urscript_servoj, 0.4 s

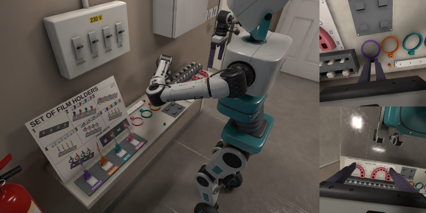R joints 99 57 -76 137 -71 100 -97, 290 -200 222, 0 0 -100, 0 100 0, 128. L joints 67 23 -77 91 57 -88 64, 522 83 33, 22 0 -98, 0 100 0, 15. Torso joints 381. Base. Camera -111 930 795, 45 -63 -63, -81 -59 2
servoj([1.7329, 0.9875, -1.3346, 2.3892, -1.2338, 1.7536, -1.6984]) # right
rq_move(0) # right
servoj([1.1645, 0.4083, -1.3421, 1.5918, 1.0028, -1.5380, 1.1219]) # left
rq_move(225) # left
set_torso([0.381])
set_base([0.000, 0.000, 0.0000])

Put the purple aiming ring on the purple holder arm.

servoj([1.7320, 0.9876, -1.3353, 2.3901, -1.2352, 1.7529, -1.6979]) # right
servoj([1.2029, 0.6584, -1.2774, 1.7776, 1.1103, -1.5790, 1.0462]) # left
rq_move(255) # left
set_base([0.000, 0.000, -0.0001])
